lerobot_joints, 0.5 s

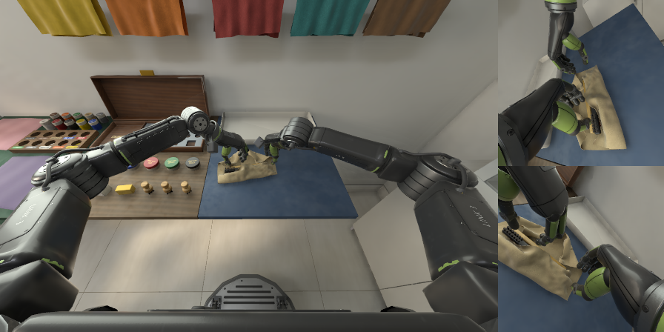R joints 74 34 -81 99 -131 67 -128, 554 -84 863, 1 0 -100, 96 28 1, 32, tips 15 24 124, 21 70 125, 4 70 125, -13 71 122, -28 73 109. L joints 74 32 -76 86 86 -58 -18, 535 52 864, 0 0 -100, -39 92 0, 36, tips 15 -21 124, 21 -72 125, 4 -72 125, -13 -73 121, -27 -75 109. Torso joints 363. Base. Head 0 49. Camera 102 0 1329, 66 0 -75, 0 -100 0
{"right_j1.pos": 74.4, "right_j2.pos": 34.2, "right_j3.pos": -80.5, "right_j4.pos": 98.7, "right_j5.pos": -131.4, "right_j6.pos": 67.3, "right_j7.pos": -128.0, "right_grip.pos": 33, "right_thumb_x.pos": 14.7, "right_thumb_y.pos": 23.6, "right_thumb_z.pos": 124.0, "right_index_x.pos": 21.1, "right_index_y.pos": 70.4, "right_index_z.pos": 125.2, "right_middle_x.pos": 3.7, "right_middle_y.pos": 70.3, "right_middle_z.pos": 125.5, "right_ring_x.pos": -12.7, "right_ring_y.pos": 70.9, "right_ring_z.pos": 121.7, "right_little_x.pos": -28.0, "right_little_y.pos": 73.1, "right_little_z.pos": 109.1, "left_j1.pos": 73.6, "left_j2.pos": 32.0, "left_j3.pos": -76.2, "left_j4.pos": 86.0, "left_j5.pos": 86.1, "left_j6.pos": -58.4, "left_j7.pos": -17.6, "left_grip.pos": 37, "left_thumb_x.pos": 15.0, "left_thumb_y.pos": -21.4, "left_thumb_z.pos": 124.1, "left_index_x.pos": 21.1, "left_index_y.pos": -72.1, "left_index_z.pos": 125.2, "left_middle_x.pos": 4.0, "left_middle_y.pos": -72.2, "left_middle_z.pos": 125.3, "left_ring_x.pos": -12.9, "left_ring_y.pos": -72.9, "left_ring_z.pos": 121.5, "left_little_x.pos": -27.4, "left_little_y.pos": -75.1, "left_little_z.pos": 108.8, "t1.pos": 362.8, "forward.pos": 0.0, "left.pos": 0.0, "turn_left.pos": 0.0, "pan.pos": 0.1, "tilt.pos": 48.7}

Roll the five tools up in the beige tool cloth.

{"right_j1.pos": 73.9, "right_j2.pos": 33.5, "right_j3.pos": -80.7, "right_j4.pos": 98.5, "right_j5.pos": -133.1, "right_j6.pos": 68.6, "right_j7.pos": -125.0, "right_grip.pos": 33, "right_thumb_x.pos": 14.8, "right_thumb_y.pos": 23.4, "right_thumb_z.pos": 124.0, "right_index_x.pos": 21.0, "right_index_y.pos": 70.5, "right_index_z.pos": 125.1, "right_middle_x.pos": 3.7, "right_middle_y.pos": 70.4, "right_middle_z.pos": 125.4, "right_ring_x.pos": -12.7, "right_ring_y.pos": 71.0, "right_ring_z.pos": 121.7, "right_little_x.pos": -27.9, "right_little_y.pos": 73.3, "right_little_z.pos": 109.1, "left_j1.pos": 72.9, "left_j2.pos": 25.6, "left_j3.pos": -74.2, "left_j4.pos": 75.8, "left_j5.pos": 95.0, "left_j6.pos": -64.2, "left_j7.pos": -38.7, "left_grip.pos": 38, "left_thumb_x.pos": 15.2, "left_thumb_y.pos": -21.7, "left_thumb_z.pos": 124.1, "left_index_x.pos": 21.1, "left_index_y.pos": -72.1, "left_index_z.pos": 125.2, "left_middle_x.pos": 4.0, "left_middle_y.pos": -72.3, "left_middle_z.pos": 125.3, "left_ring_x.pos": -12.9, "left_ring_y.pos": -72.9, "left_ring_z.pos": 121.4, "left_little_x.pos": -27.4, "left_little_y.pos": -75.3, "left_little_z.pos": 108.8, "t1.pos": 362.7, "forward.pos": 0.0, "left.pos": 0.0, "turn_left.pos": 0.0, "pan.pos": 0.1, "tilt.pos": 48.7}
